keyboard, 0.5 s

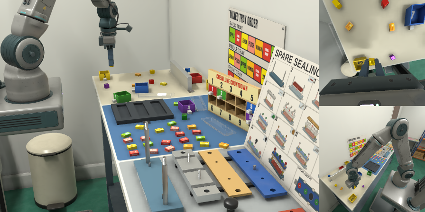R -222 470 1782, 0 100 0, 7 0 -100, 17. Base. Camera 558, -1 36 93, 100 3 0

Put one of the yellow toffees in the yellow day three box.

> a31 f13 w43 q5 x5
